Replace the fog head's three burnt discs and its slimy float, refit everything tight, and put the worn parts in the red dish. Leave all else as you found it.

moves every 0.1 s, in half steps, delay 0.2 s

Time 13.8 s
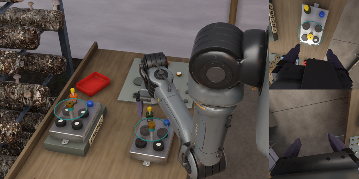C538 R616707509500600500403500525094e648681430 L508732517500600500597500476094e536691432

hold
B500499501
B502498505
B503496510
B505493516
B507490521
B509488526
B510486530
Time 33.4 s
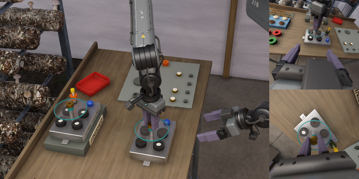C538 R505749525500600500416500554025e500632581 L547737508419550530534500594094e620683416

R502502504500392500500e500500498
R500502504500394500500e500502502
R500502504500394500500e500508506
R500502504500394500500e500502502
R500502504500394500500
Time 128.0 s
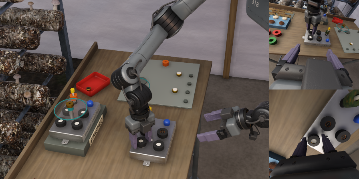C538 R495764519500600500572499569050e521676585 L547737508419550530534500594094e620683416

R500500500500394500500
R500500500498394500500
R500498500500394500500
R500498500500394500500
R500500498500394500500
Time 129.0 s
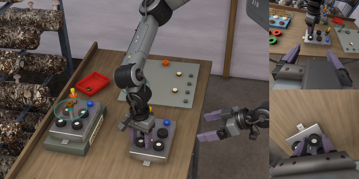C538 R495765519499600500406499535050e511663583 L547737508419550530534500594094e620683416

R500500500500394500500
R500498500500394500500
R500498500500394500500
R500500498500402500500
R502500500500438500500
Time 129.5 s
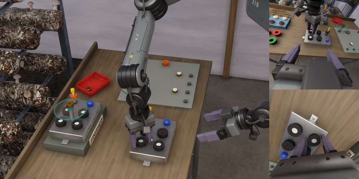C538 R495764519500600500420500440050e507655580 L547737508419550530534500594094e620683416

R500500500
hold
R500500500500500500460
R500500500500500500460
R500500500500500500460
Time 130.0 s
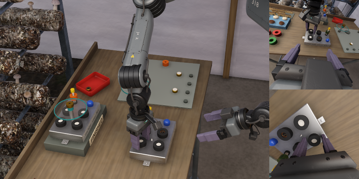C538 R495764519500600500440500420050e506653579 L547737508419550530534500594094e620683416

R500500500500500500460
R500500500500500500490
R500500500500500500490
R500500500500500500490
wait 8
R500500500500546500500
R500500500500590500500
R500500500500604500500
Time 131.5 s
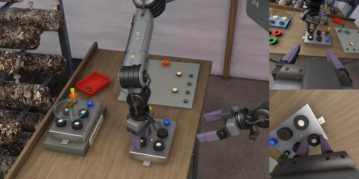C538 R495764519500600500437500423038e507654579 L547737508419550530534500594094e620683416

R500500500500604500500
R500500500500606500500
R500500500500606500500
R500500500500606500500
R500500500500606500500
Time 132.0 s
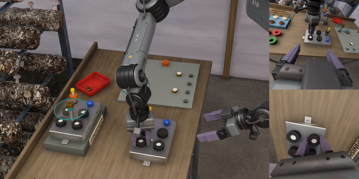C538 R495765519500600500401500511038e510661582 L547737508419550530534500594094e620683416

R500498500500606500500
R500498500500604500500
R500498500500604500500
R500498500500606500500
R500498500500606500500
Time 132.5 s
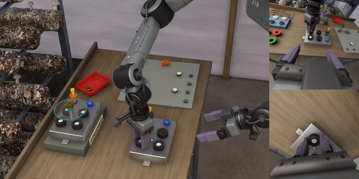C538 R495765519500600500455500589038e515668584 L547737508419550530534500594094e620683416

R500498500500604500500
R500498500500604500500
R500498500500606500500
R500498500500606500500
R500498500500606500500
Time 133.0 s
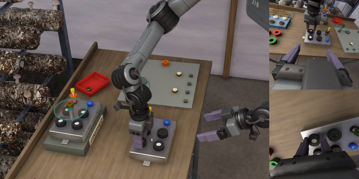C538 R495765519500600500552500586038e520675585 L547737508419550530534500594094e620683416

R500498500500604500500
R500498500500604500500
R500498500500606500500
R500498500500606500500
R500498500500606500500
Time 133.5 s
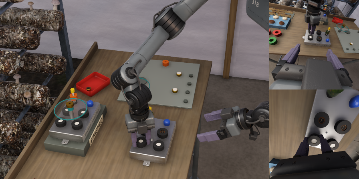C538 R495765519500600500600500503038e526681585 L547737508419550530534500594094e620683416

R500498500500604500500
R500498500500604500500
R500498500500606500500
R500498500500606500500
R500498500500606500500
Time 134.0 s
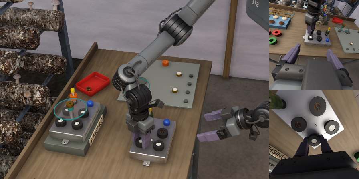C538 R495765519500600500556500417038e533687583 L547737508419550530534500594094e620683416

R500498500500606500500
R500496498500604500500e559534475
R500496500500604500500e578540469
R500496500500606500500
R500496500500606500500
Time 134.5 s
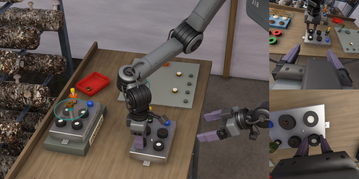C538 R495765519500600500460500408038e547695577 L547737508419550530534500594094e620683416

R500496500500598500513e558520491
R500496502500562500500
hold
hold
hold
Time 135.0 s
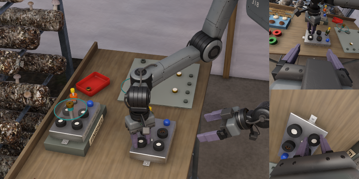C538 R495765519500600500407500463045e557698575 L547737508419550530534500594094e620683416

hold
R500500498500492500500
R500500500500456500500
R500500500500416500500
R498500500500396500500
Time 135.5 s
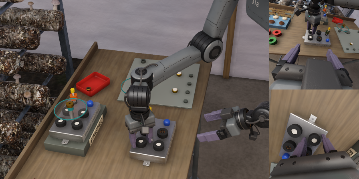C538 R495764519500600500410500456051e557698575 L547737508419550530534500594094e620683416

R498500498500394500500e452482507
R500500500500394498500
R500500500500394498500
R500500500500394498500
R500500500500396500500
